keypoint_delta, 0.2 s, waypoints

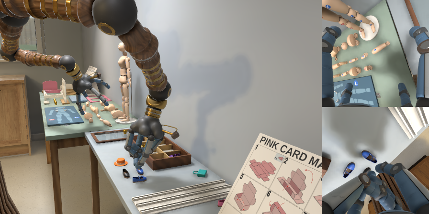R -84 429 1033, -29 94 -16, -90 -33 -30, 0, tips 0 35 114, 13 0 179, 0 -8 139, -12 0 179. L -385 319 1733, 38 78 49, 70 10 -70, 195, tips 0 110 179, 110 0 179, 0 -110 179, -110 0 179. Base. Camera 500, 0 21 98, 100 0 0

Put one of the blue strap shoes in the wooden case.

R497507496497498500498498497t500500506i499500499m501492488r500500500 B500500500
